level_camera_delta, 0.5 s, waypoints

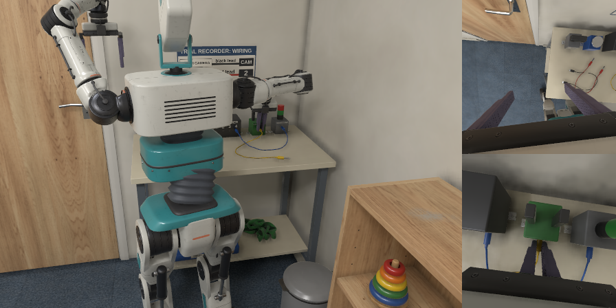R 168 653 1806, -5 97 25, 98 0 22, 13. L -513 280 1498, 0 100 0, 90 0 43, 128. Base. Camera 701, 1 41 91, 100 -2 0

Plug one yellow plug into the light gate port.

R500500498500500500517 L500500499 B500500500
